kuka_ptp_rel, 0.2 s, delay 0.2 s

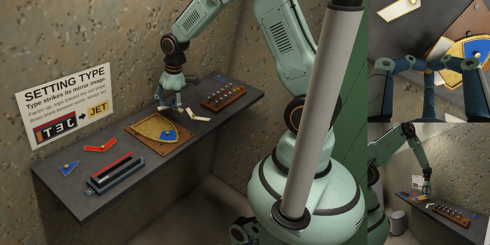R joints -1 26 110 0 37 -96, 450 3 69, 0 0 -100, -12 99 0, 7, tips 0 -11 131, 10 5 132, -10 7 131. Torso joints 283. Base. Camera -118 738 691, 45 -66 -60, -79 -61 8

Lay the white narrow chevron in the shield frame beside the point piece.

PTP_REL {A1 -3.45, A2 0.32, A3 0.80, A4 -0.44, A5 -1.39, A6 -12.78}
GRIP(5.6)
SET_middle({middle_x -0.5, middle_y -1.1, middle_z 0.2})
